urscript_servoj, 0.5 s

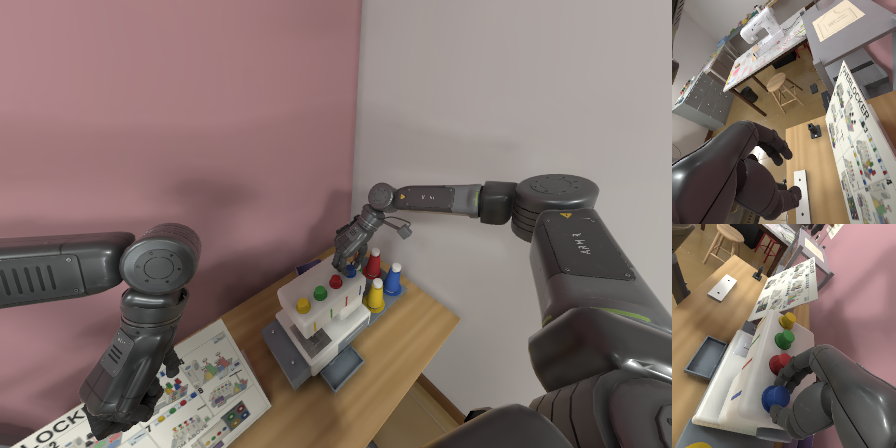R joints 92 50 -110 87 -50 59 102, 448 -207 269, -1 -1 -100, -15 99 -1, 19, tips 14 30 124, 24 64 125, 5 64 125, -10 41 57, -22 41 51. L joints 110 35 -107 126 123 -106 -141, 253 190 383, 0 0 -100, 66 -75 0, 35, tips 16 -22 124, 24 -71 126, 6 -72 125, -10 -40 66, -22 -40 59. Torso joints 397. Base. Camera 72 -29 779, 72 -26 -64, -33 -94 0
servoj([1.6094, 0.8725, -1.9218, 1.5243, -0.8650, 1.0279, 1.7761]) # right
rq_move(204) # right
set_thumb([0.014, 0.030, 0.124]) # right
set_index([0.024, 0.064, 0.125]) # right
set_middle([0.005, 0.064, 0.125]) # right
set_ring([-0.010, 0.041, 0.057]) # right
set_little([-0.022, 0.041, 0.051]) # right
servoj([1.9127, 0.6109, -1.8684, 2.1963, 2.1452, -1.8431, -2.4584]) # left
rq_move(163) # left
set_thumb([0.016, -0.022, 0.124]) # left
set_index([0.024, -0.071, 0.126]) # left
set_middle([0.006, -0.072, 0.125]) # left
set_ring([-0.010, -0.040, 0.066]) # left
set_little([-0.022, -0.040, 0.059]) # left
set_torso([0.397])
set_base([0.000, 0.000, 0.0000])

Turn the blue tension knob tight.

servoj([1.7859, 0.9782, -2.1664, 1.8018, -1.1725, 0.5525, 2.5610]) # right
rq_move(244) # right
set_thumb([0.019, 0.053, 0.115]) # right
set_index([0.021, 0.051, 0.121]) # right
set_middle([0.005, 0.053, 0.120]) # right
set_ring([-0.010, 0.043, 0.056]) # right
set_little([-0.021, 0.041, 0.051]) # right
servoj([1.9087, 0.6091, -1.8711, 2.1920, 2.1399, -1.8423, -2.4610]) # left
rq_move(164) # left
set_index([0.024, -0.071, 0.125]) # left
set_little([-0.021, -0.040, 0.059]) # left
set_torso([0.399])
set_base([0.000, 0.000, 0.0002])
